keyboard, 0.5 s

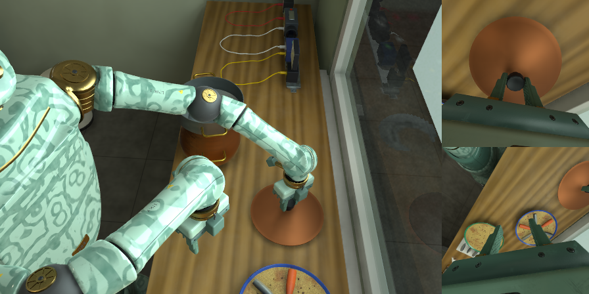R -38 768 411, 1 100 -1, 67 0 74, 55. L 203 1008 652, 0 100 0, 85 0 53, 33. Base. Camera 1068, 0 75 66, 100 0 0

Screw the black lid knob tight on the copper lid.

L> f1 e58 l1 x10
